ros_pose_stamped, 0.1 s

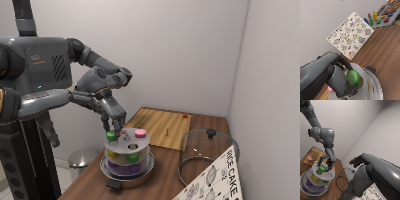R 435 -289 332, 25 44 -86, 44 75 50, 96, tips 17 -13 122, 29 106 123, 6 107 125, -18 107 121. L 436 -84 187, 1 0 -100, -91 42 -1, 27, tips 17 -15 123, 26 -73 125, 6 -44 64, -13 -42 57. Base. Camera 705 -627 544, -22 91 -35, 97 24 1
right_pose: {position: {x: 0.4354, y: -0.2891, z: 0.3321}, orientation: {x: 0.252, y: 0.932, z: 0.252, w: 0.067}}
right_gripper: {position: 0.0960}
right_thumb: {thumb_x: 0.0168, thumb_y: -0.0127, thumb_z: 0.1219}
right_index: {index_x: 0.0291, index_y: 0.1060, index_z: 0.1235}
right_middle: {middle_x: 0.0056, middle_y: 0.1070, middle_z: 0.1246}
right_ring: {ring_x: -0.0180, ring_y: 0.1068, ring_z: 0.1211}
left_pose: {position: {x: 0.4362, y: -0.0840, z: 0.1867}, orientation: {x: -0.539, y: 0.842, z: -0.005, w: 0.004}}
left_gripper: {position: 0.0273}
left_thumb: {thumb_x: 0.0169, thumb_y: -0.0150, thumb_z: 0.1233}
left_index: {index_x: 0.0259, index_y: -0.0734, index_z: 0.1250}
left_middle: {middle_x: 0.0056, middle_y: -0.0442, middle_z: 0.0641}
left_ring: {ring_x: -0.0135, ring_y: -0.0422, ring_z: 0.0567}
base: {forward: 0.0000, left: 0.0000, turn_left: 0.000}

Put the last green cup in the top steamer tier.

right_pose: {position: {x: 0.4353, y: -0.2897, z: 0.3319}, orientation: {x: 0.252, y: 0.932, z: 0.253, w: 0.067}}
left_pose: {position: {x: 0.4363, y: -0.0842, z: 0.1836}, orientation: {x: -0.539, y: 0.842, z: -0.005, w: 0.003}}
left_gripper: {position: 0.0125}
left_thumb: {thumb_x: 0.0187, thumb_y: -0.0262, thumb_z: 0.1219}
left_index: {index_x: 0.0249, index_y: -0.0616, index_z: 0.1222}
left_middle: {middle_x: 0.0056, middle_y: -0.0442, middle_z: 0.0640}
left_ring: {ring_x: -0.0133, ring_y: -0.0414, ring_z: 0.0571}
base: {forward: 0.0001, left: 0.0000, turn_left: 0.000}
